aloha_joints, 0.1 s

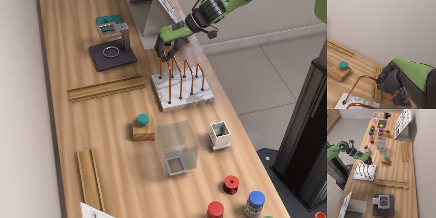R joints -17 38 125 -65 54, 432 -335 179, 24 -5 -97, 87 -43 24, 0, tips 15 42 124, 23 52 125, 6 52 125, -10 41 61. Torso joints 892. Base. Camera 939 524 1067, -33 -57 -76, -86 50 0
[-0.303, 0.665, 2.188, -1.133, 0.934, 0.00, 0.015, 0.042, 0.124, 0.023, 0.052, 0.125, 0.006, 0.052, 0.125, -0.010, 0.041, 0.061, 0.892, 0.000, 0.000, 0.000]

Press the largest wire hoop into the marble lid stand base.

[-0.306, 0.661, 2.180, -1.120, 0.930, 0.00, 0.016, 0.045, 0.123, 0.023, 0.050, 0.124, 0.006, 0.051, 0.124, -0.010, 0.041, 0.061, 0.892, 0.000, 0.000, 0.000]
